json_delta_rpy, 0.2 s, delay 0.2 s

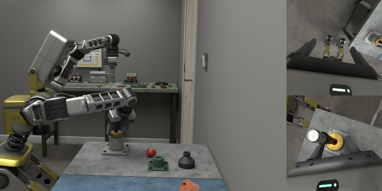R 409 -253 894, -21 50 -84, 92 39 -1, 67. L 402 89 1088, 0 0 -100, 0 -100 0, 110. Base. Camera 360 -1568 1294, 12 98 -18, 99 -12 1

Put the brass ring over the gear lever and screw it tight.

{"right": {"position": {"x": 0.8, "y": 0.3, "z": -0.4}, "rotation": {"roll": -0.2, "pitch": -0.3, "yaw": 12.2}, "grip": 0.44}}
